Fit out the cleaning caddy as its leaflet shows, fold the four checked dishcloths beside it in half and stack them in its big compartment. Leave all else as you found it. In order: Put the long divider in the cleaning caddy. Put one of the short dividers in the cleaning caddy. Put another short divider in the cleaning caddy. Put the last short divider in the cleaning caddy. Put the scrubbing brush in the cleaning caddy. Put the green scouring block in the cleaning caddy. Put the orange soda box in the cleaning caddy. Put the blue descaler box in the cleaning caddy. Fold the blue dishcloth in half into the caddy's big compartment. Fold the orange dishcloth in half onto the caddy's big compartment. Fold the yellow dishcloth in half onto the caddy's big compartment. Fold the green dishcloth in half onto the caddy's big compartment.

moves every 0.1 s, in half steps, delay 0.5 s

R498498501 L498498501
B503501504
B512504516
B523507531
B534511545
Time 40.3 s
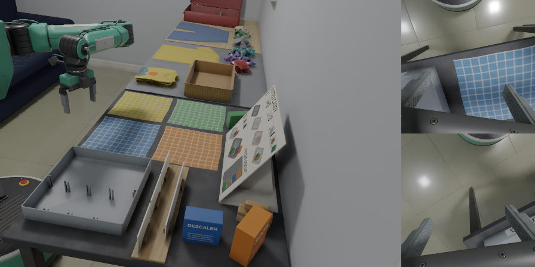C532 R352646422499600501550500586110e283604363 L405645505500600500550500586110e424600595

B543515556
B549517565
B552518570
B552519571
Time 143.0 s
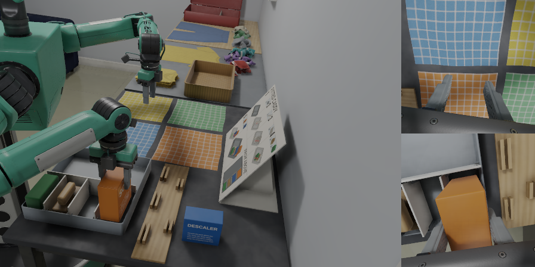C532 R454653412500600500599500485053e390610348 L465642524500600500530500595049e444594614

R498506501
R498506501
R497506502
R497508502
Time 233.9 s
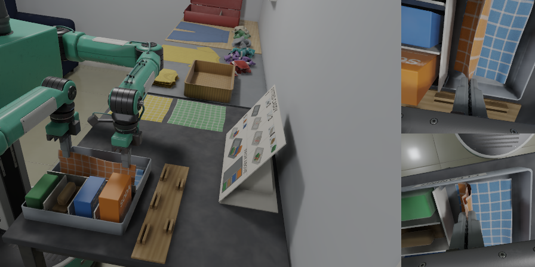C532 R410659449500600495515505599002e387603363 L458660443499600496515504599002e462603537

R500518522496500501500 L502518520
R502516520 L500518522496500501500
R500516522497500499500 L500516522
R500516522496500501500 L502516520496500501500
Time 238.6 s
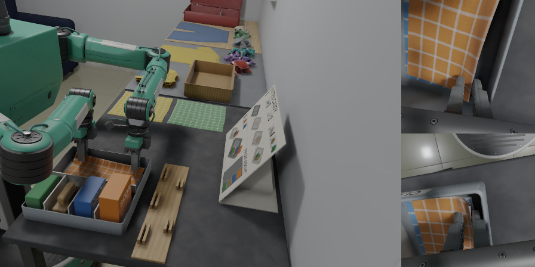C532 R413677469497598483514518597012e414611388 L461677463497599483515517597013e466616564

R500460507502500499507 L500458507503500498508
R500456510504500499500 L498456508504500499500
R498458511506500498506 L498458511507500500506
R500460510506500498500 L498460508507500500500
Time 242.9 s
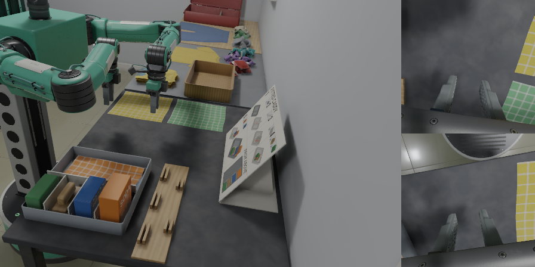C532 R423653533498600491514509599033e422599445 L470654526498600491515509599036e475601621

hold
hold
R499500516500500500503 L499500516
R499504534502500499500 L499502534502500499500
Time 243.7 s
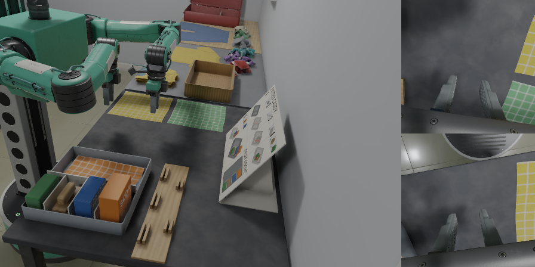C532 R422653533498600492514508599036e423599446 L470654526499600492515508599036e475601623

R502510591506500498500 L502510591507500500500e488500574
R504514590506500498500 L501512589507500500503e484498579
R501518587506500498500 L500516588506500498500
R503522585506500498500 L501522587506500498500
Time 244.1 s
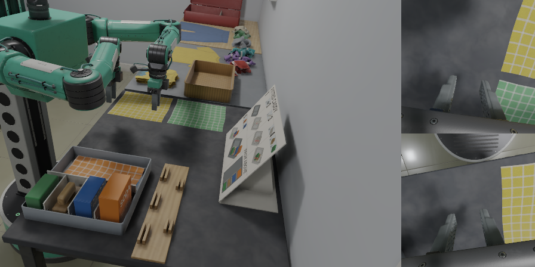C532 R423655547499600494514506599036e430601459 L470656540499600495515506599039e474602635

R502530581504500499500 L501528582
R502538577 L502536577
R501542568 L501540568
R501540558 L499540559
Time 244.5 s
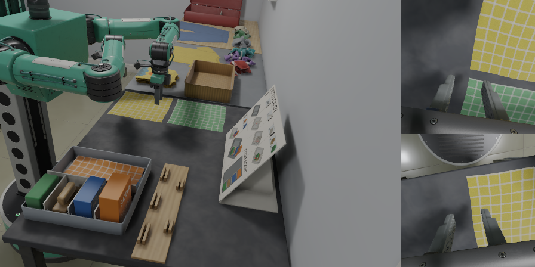C532 R425658566499600498514502599040e437603477 L471659559500600499515501599042e471603652

R501532543 L499532544
R499522530 L499520530e485506527
R497510514 L499510513e494500512
hold
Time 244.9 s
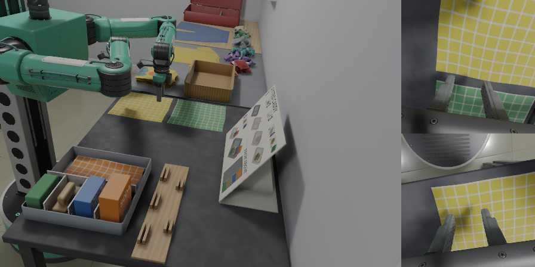C532 R426665581499600499514501599040e441608493 L472665575500600500515500599042e465607668

L499498498
hold
hold
hold
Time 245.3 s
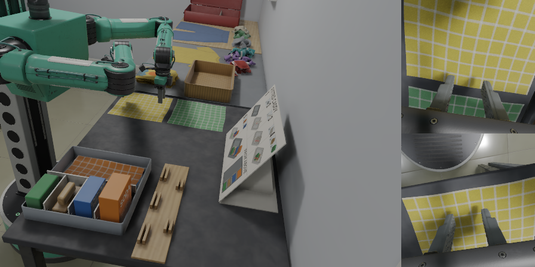C532 R426672590499600500514501599040e441611500 L472672584500600500515500599042e461609675

L498498497
R498498497
hold
hold
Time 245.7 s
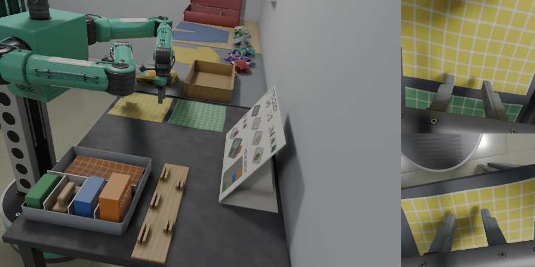C532 R426672590499600500514500599040e441611500 L472672584500600500515500599042e461609675

hold
R497502499 L497502499
R497508499 L499508498
R497514499 L500514500
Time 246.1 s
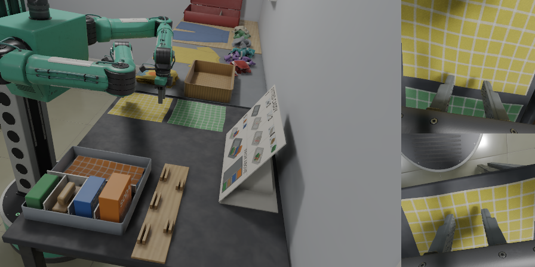C532 R426672590499600500514500599040e441611500 L472672583500600500515500599042e461609675

R499516498 L500518500
R499520498 L500522500
R499522498 L500524500
R497522499 L500524500
R498518501 L500520500
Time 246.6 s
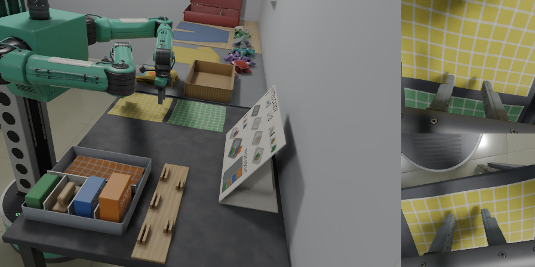C532 R426674590499600500514500599040e441612500 L472675584500600500515500599042e461610674

R498514501 L502514499500500500500
R499510498 L500510500
hold
hold
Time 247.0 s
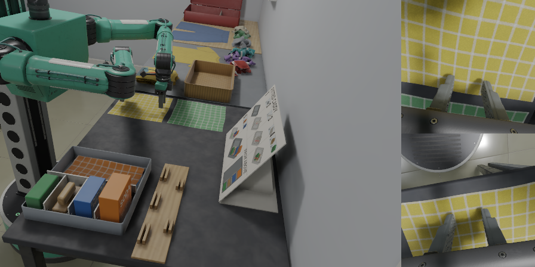C532 R426679590499600500514500599040e441615500 L473680584500600500515499599042e461613674

hold
R497500499 L499500498
R497502499 L499502498
R497502499 L497504499
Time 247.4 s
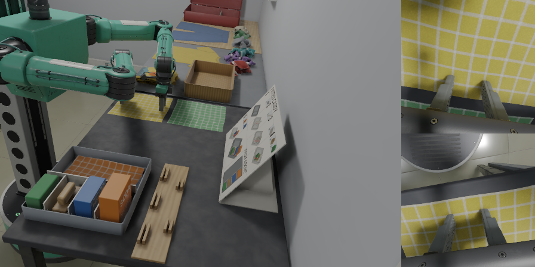C532 R426681590499600500514500599040e441616500 L473682584500600500515500599042e461614674

R499502498 L497504499
R499504498 L497504499
R499504498
R499506498502500499497 L497504499500500500496
hold
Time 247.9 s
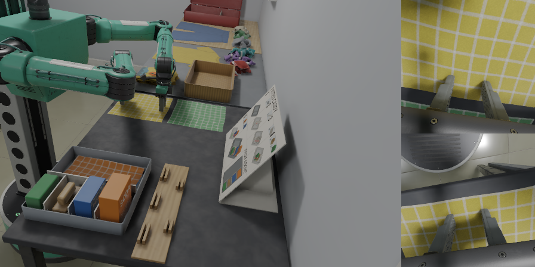C532 R426682590499600500514500599040e441617501 L473683584500600500515500599042e461614674

R497504499500500500500 L497504499501500502496
L497504499501500502497
R498502501500500500495 L497504499502500499494
L497504499502500499500
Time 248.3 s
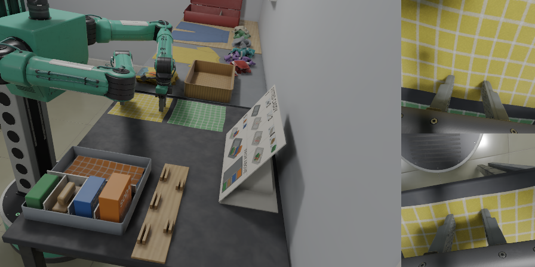C532 R426682590500600500514500599038e441617500 L473683584500600500515500599041e461615675

hold
R499504498 L498502501
R499504498502500499495 L498502501501500502496
hold
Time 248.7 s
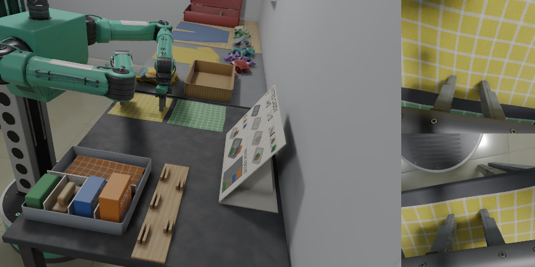C532 R426682590499600500515500599033e441617501 L473683584500600500515500599032e461615674

R497502499 L498504501502500499497
hold
R497504499500500500495 L498504501500500500497
hold
hold
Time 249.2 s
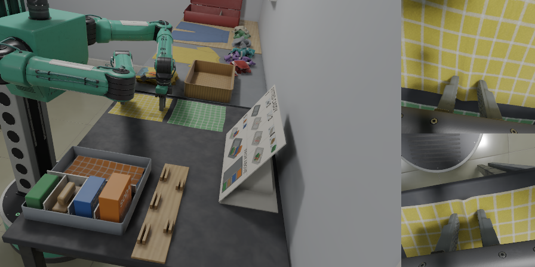C532 R426682590500600500515500599028e441617500 L473683584500600500515500599029e461615674

hold
R499502498500500500495 L497502499503500501495
hold
L497504499500500500500
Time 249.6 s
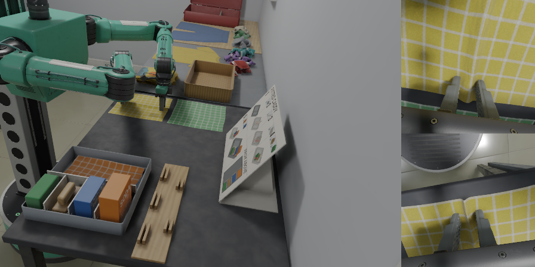C532 R426682590500600500515500599023e441617500 L473683584500600500515500599024e461615675

R497504499 L498504501
R497504499500500500495 L498504501500500500495
hold
hold
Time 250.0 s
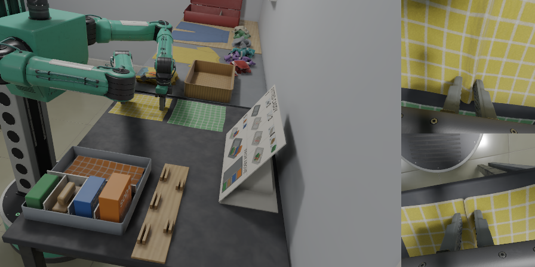C532 R426682590499600500514500599019e441617500 L473683584500600500515500599019e461615674

hold
R499502498500500500495 L497502499503500501495
R499504498
L497504499500500500500
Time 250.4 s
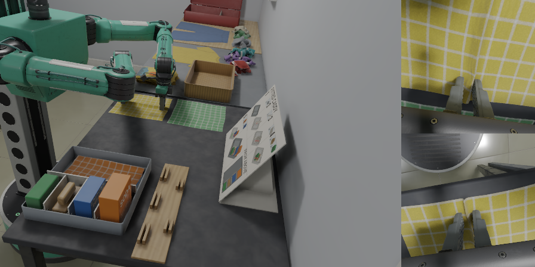C532 R426682590499600500515500599014e441617500 L473683584500600500515500599014e461615675

hold
R499502498500500500497 L498504501500500500497
hold
R499504498 L500504500500500500504
hold
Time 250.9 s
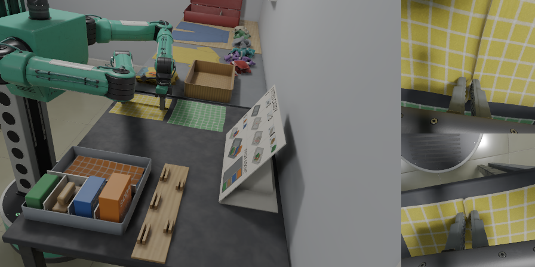C532 R426682590499600500515500599010e441617500 L473683584500600500515500599009e461615674

R499504498499500498495 L497504499502500499495
hold
hold
hold
hold
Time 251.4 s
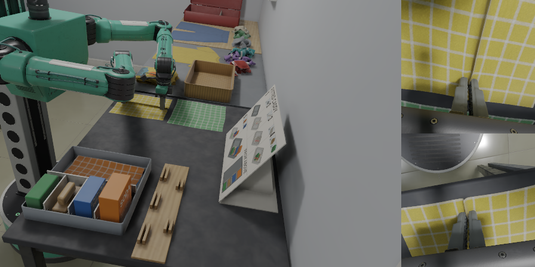C532 R426682590499600500515500599004e441617500 L473683584500600500515500599004e461615675

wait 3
R499498498 L500496500
R499490498 L500490500
R497480499 L499480498
R497472499 L496470498500500500500
R497464499 L494464499
R497458499 L497458499
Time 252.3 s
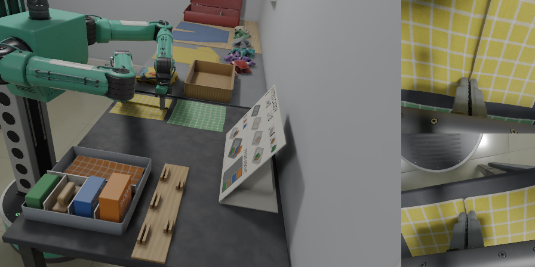C532 R426682590500600500515501599001e441617501 L473683584500600500515500599002e461615674

R499454498 L499452498
R498450497 L499450498
R496450498 L497450499
R497450499 L497448499
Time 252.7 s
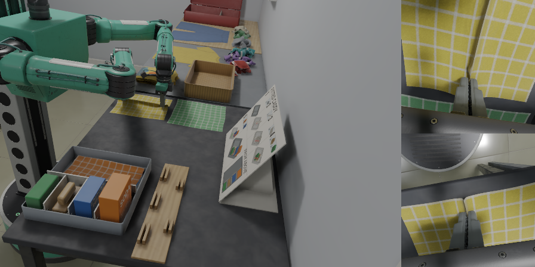C532 R426675590500600500514500599001e441614500 L473676584500600500515500599002e461613675

R497450499 L497450499e501472497
R497450499 L497450499
R497450499 L496450498
R497450499 L497450499
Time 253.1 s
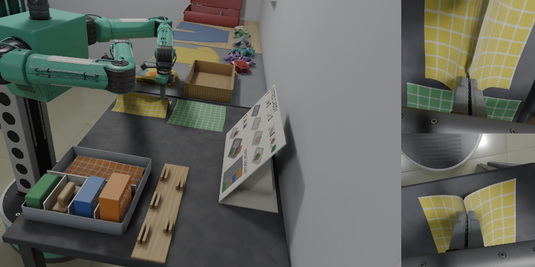C532 R426665590500600500515500599001e441608500 L473666584500600500515500599002e461608675

R499448498 L499448498
R499450498 L499448498
R499452498 L496452498
R497456499 L496456498
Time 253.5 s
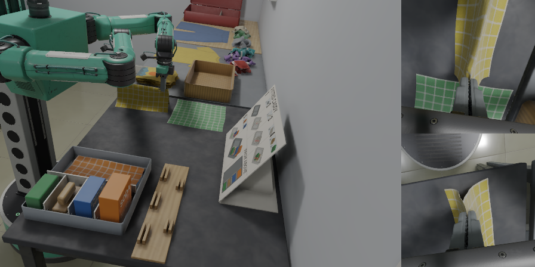C532 R426655590500600500514500599001e441602500 L473656584500600500515500599002e461603675

R497464499 L496462498
R497470499 L497470499
R498478497 L499476498
R498482497 L499482498
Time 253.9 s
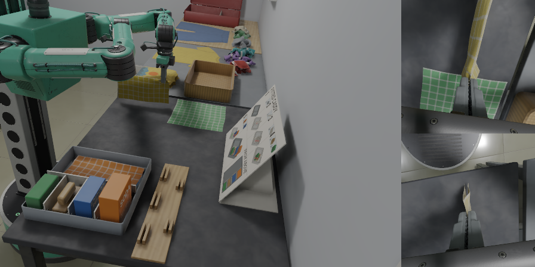C532 R426643590500600500514500599001e440596500 L473644584500600500515500599002e461599675

R497490499
R497496499
hold
hold
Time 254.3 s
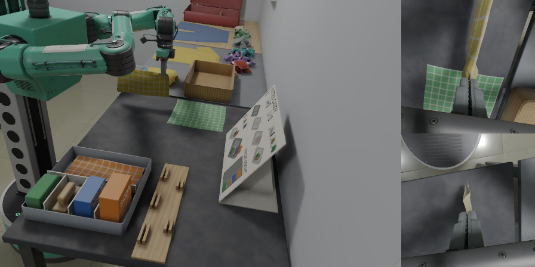C532 R426638590500600500514500599001e440593500 L473639584500600500514500599002e461596674

hold
hold
B500497500
B501489500
B503476500
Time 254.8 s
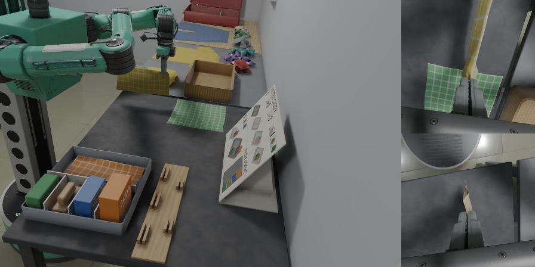C532 R426637590500600500514500599001e440592500 L473638584500600500514500599002e461596674

R497498492503500501500 B505463500
B507452500
B508444500
B508440500
B508439499
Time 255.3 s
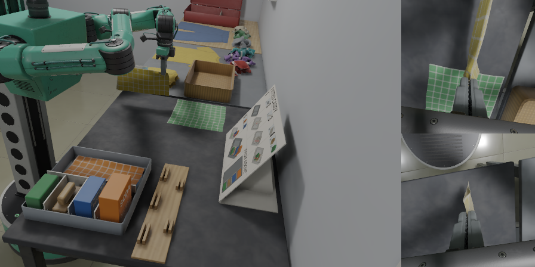C532 R425637584500600499514501599001e439592495 L472638578500600500514500599002e460596669

B507442499
B507447500
B506455500
B505466499
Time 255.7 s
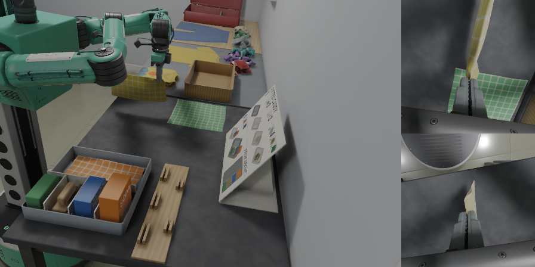C532 R422637562499600501514500599001e436592472 L469638555500600500515500599002e457595646

B503479499
L498498504
hold
hold
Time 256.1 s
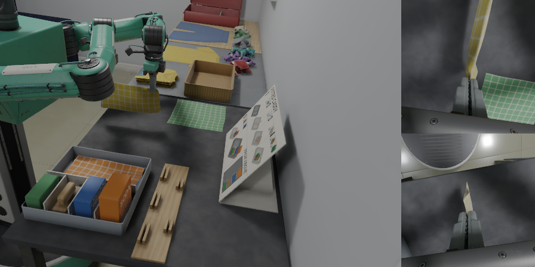C532 R419637536500600501514499599001e432592449 L465638530500600501515499599002e453596623

hold
hold
hold
hold
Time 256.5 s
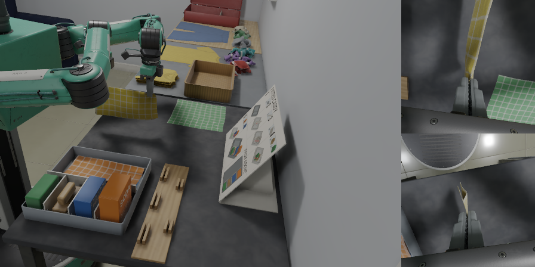C532 R418637534500600500515500599001e432592443 L465638527500600500515500599002e453596617

hold
L497498499
hold
R498498497
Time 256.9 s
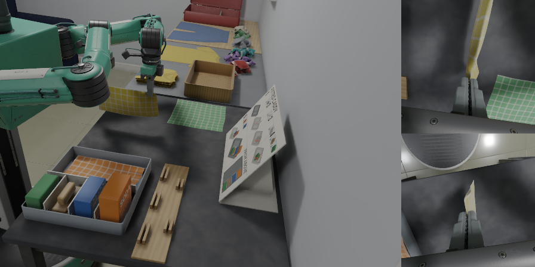C532 R418637533500600500515500599001e432592443 L465638527500600500515500599002e453596617

R497498492 L497498492
R496498488 L496498488
R495498479 L495498479
R494498470 L495498472
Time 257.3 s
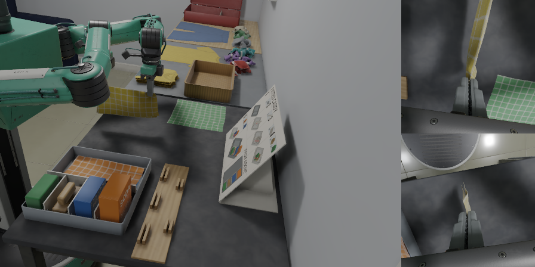C532 R418637533500600500515500599001e432592443 L465638527500600500515500599002e453596617

R495498462 L494496463
R494498456 L494496456
R492496450 L492498447
R492496442 L491498441
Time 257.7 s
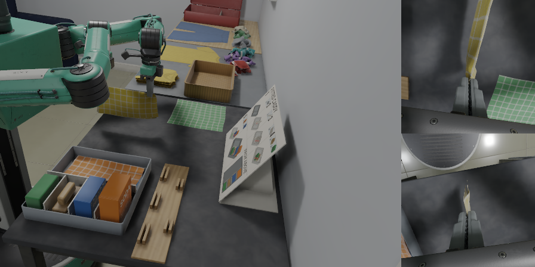C532 R418637530500600500515500599001e432592441 L465638524500600500515500599002e454595615

R492498435 L492496435
R491498431 L492496432
R491498431 L491498431e518488434
R491498431 L491498431
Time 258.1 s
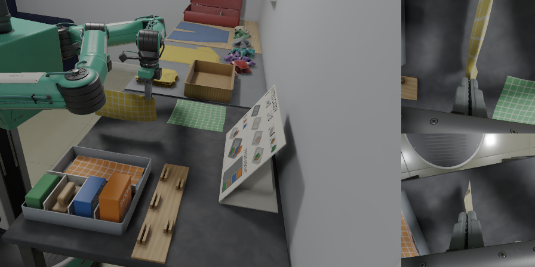C532 R417637522500600501515499599001e431593432 L464638515500600500515500599002e458595606

R491498431 L491496431
R491498431 L493496430
R491498431 L493498430
R491498431 L491498431
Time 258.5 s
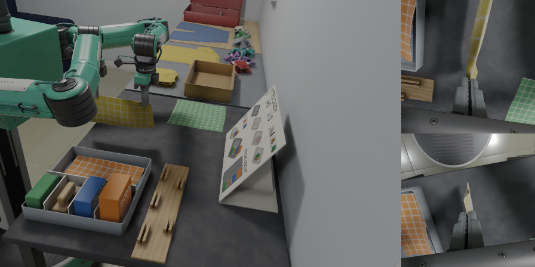C532 R416637508500600501515499599001e428594418 L463638501500600500515500599002e463593592

R492498432 L491498431
R492498432 L492498432
R492498432 L492498432
R492498432e447494430 L492498432e495494433
